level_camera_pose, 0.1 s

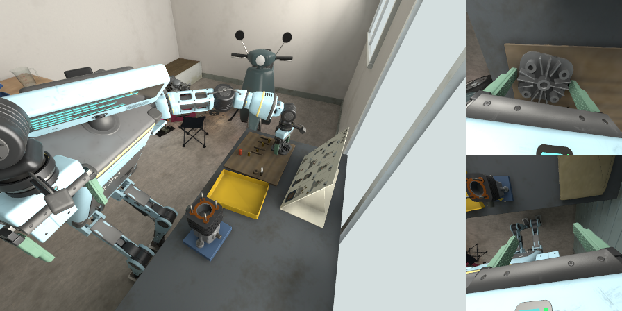R -291 358 205, 0 100 0, -33 0 -95, 110. L 259 720 861, 0 100 0, -62 0 -79, 104. Base. Camera 1484, 0 67 74, 100 0 0
R427590301500600500467500405110 L565680465500600500438500421104 B500500500

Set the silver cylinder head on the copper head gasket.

L565680465500600500438500421082
